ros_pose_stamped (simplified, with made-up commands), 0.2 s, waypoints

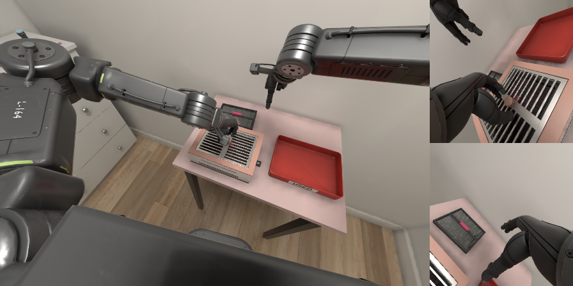R 565 -62 1007, 0 0 -100, 100 0 0, 81, tips 13 -11 103, 20 89 104, 5 90 105, -9 34 56, -18 33 50. L 446 48 906, 0 0 -100, -86 52 0, 36, tips 13 -15 104, 20 -64 105, 5 -63 105, -9 -34 56, -17 -33 50. Base. Camera 125 15 1329, 56 13 -82, 22 -98 0
right_pose: {position: {x: 0.5652, y: -0.0621, z: 1.0069}, orientation: {x: -0.707, y: -0.707, z: 0.001, w: 0.000}}
right_gripper: {position: 0.0806}
right_thumb: {thumb_x: 0.0127, thumb_y: -0.0106, thumb_z: 0.1032}
right_index: {index_x: 0.0197, index_y: 0.0889, index_z: 0.1043}
right_middle: {middle_x: 0.0054, middle_y: 0.0896, middle_z: 0.1053}
right_ring: {ring_x: -0.0085, ring_y: 0.0339, ring_z: 0.0557}
right_little: {little_x: -0.0175, little_y: 0.0326, little_z: 0.0497}
left_pose: {position: {x: 0.4461, y: 0.0477, z: 0.9062}, orientation: {x: -0.491, y: 0.871, z: 0.002, w: 0.001}}
left_gripper: {position: 0.0355}
left_thumb: {thumb_x: 0.0127, thumb_y: -0.0153, thumb_z: 0.1045}
left_index: {index_x: 0.0200, index_y: -0.0635, index_z: 0.1054}
left_middle: {middle_x: 0.0054, middle_y: -0.0633, middle_z: 0.1053}
left_ring: {ring_x: -0.0085, ring_y: -0.0337, ring_z: 0.0557}
left_little: {little_x: -0.0174, little_y: -0.0326, little_z: 0.0502}
base: {forward: 0.0000, left: 0.0000, turn_left: 0.000}

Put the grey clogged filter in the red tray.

right_pose: {position: {x: 0.5651, y: -0.0615, z: 1.0069}, orientation: {x: -0.707, y: -0.707, z: 0.001, w: 0.001}}
right_thumb: {thumb_x: 0.0125, thumb_y: -0.0103, thumb_z: 0.1033}
right_index: {index_x: 0.0198, index_y: 0.0890, index_z: 0.1043}
right_middle: {middle_x: 0.0055, middle_y: 0.0896, middle_z: 0.1053}
right_ring: {ring_x: -0.0086, ring_y: 0.0341, ring_z: 0.0555}
right_little: {little_x: -0.0172, little_y: 0.0326, little_z: 0.0496}
left_pose: {position: {x: 0.4472, y: 0.0427, z: 0.8896}, orientation: {x: -0.484, y: 0.875, z: 0.002, w: 0.000}}
left_gripper: {position: 0.0354}
left_thumb: {thumb_x: 0.0129, thumb_y: -0.0154, thumb_z: 0.1045}
left_index: {index_x: 0.0196, index_y: -0.0638, index_z: 0.1054}
left_middle: {middle_x: 0.0053, middle_y: -0.0635, middle_z: 0.1053}
left_ring: {ring_x: -0.0086, ring_y: -0.0337, ring_z: 0.0558}
left_little: {little_x: -0.0170, little_y: -0.0327, little_z: 0.0503}
base: {forward: 0.0001, left: -0.0003, turn_left: 0.000}
